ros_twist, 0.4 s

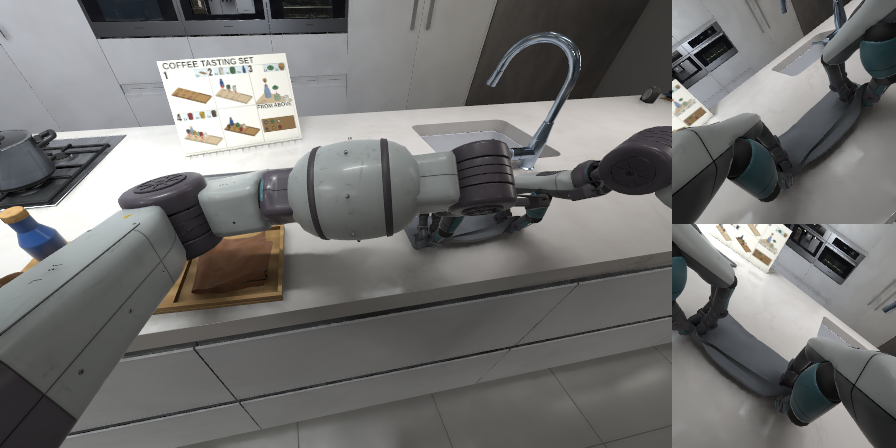R 691 -409 947, 0 0 -100, 95 33 0, 0, tips 22 50 151, 30 69 153, 6 69 153. L 647 -216 948, 0 -1 -100, -100 1 0, 0, tips 22 -49 152, 30 -68 154, 6 -68 153. Base. Head 0 42. Camera 230 0 1363, 74 0 -67, 0 -100 0

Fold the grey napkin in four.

right_twist: {linear: {x: -0.042, y: -0.007, z: 0.070}, angular: {x: 0.00, y: 0.00, z: 0.00}}
right_gripper: {position: 0.038}
right_thumb: {thumb_x: -0.002, thumb_y: -0.060, thumb_z: 0.005}
right_index: {index_x: 0.001, index_y: 0.052, index_z: 0.004}
right_middle: {middle_x: 0.000, middle_y: 0.046, middle_z: 0.003}
left_twist: {linear: {x: -0.012, y: 0.000, z: 0.072}, angular: {x: 0.00, y: 0.00, z: 0.00}}
left_gripper: {position: 0.036}
left_thumb: {thumb_x: -0.002, thumb_y: 0.061, thumb_z: 0.007}
left_index: {index_x: 0.000, index_y: -0.055, index_z: 0.005}
left_middle: {middle_x: 0.000, middle_y: -0.045, middle_z: 0.005}
cmd_vel: {linear: {x: 0.000, y: 0.000}, angular: {z: 0.000}}
head: {pan: 0.00, tilt: 0.00}
